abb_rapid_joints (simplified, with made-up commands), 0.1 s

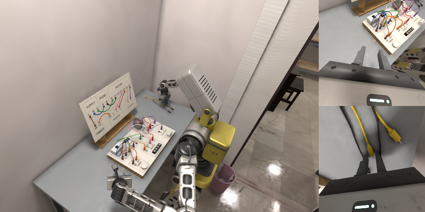R joints 84 52 -112 58 106 -79 13, 460 -439 859, -24 5 -97, -18 -98 0, 22. L joints 92 119 -101 117 130 -56 -69, 309 397 1018, 48 -58 -66, -77 -64 0, 36. Torso joints 452. Base. Camera -45 828 1960, 31 -71 -63, -86 -49 12
T_ROB_R: MoveAbsJ [84.1,52.1,-112.4,57.6,105.5,-79.0,12.7], v10, fine, tool0;
T_ROB_R: g_MoveTo 21.7;
T_ROB_L: MoveAbsJ [92.0,118.8,-101.2,117.2,129.9,-56.1,-68.8], v10, fine, tool0;
T_ROB_L: g_MoveTo 36.4;
Set_torso [451.9];
Set_base [0.0,0.0,0.0];

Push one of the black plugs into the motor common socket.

T_ROB_R: MoveAbsJ [85.7,52.9,-111.9,58.4,105.7,-81.8,12.6], v80, fine, tool0;
T_ROB_R: g_MoveTo 35.7;
